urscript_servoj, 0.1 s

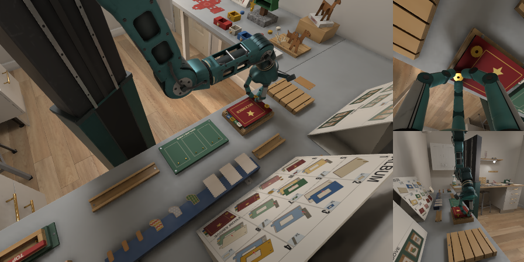R joints -56 11 86 6 -57 171, 311 364 56, 0 0 -100, -43 -90 0, 14, tips 0 -15 152, 13 8 152, -13 8 152. Torso joints 836. Base. Camera 367 -233 607, -28 50 -82, 88 47 -1
servoj([-0.9832, 0.1848, 1.5028, 0.1040, -0.9963, 2.9761])
rq_move(231)
set_thumb([0.000, -0.015, 0.152])
set_index([0.013, 0.008, 0.152])
set_middle([-0.013, 0.008, 0.152])
set_torso([0.836])
set_base([0.000, 0.000, 0.0000])

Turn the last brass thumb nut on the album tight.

servoj([-0.9640, 0.1936, 1.4911, 0.1967, -1.0160, 2.8267])
rq_move(232)
set_thumb([0.000, -0.016, 0.152])
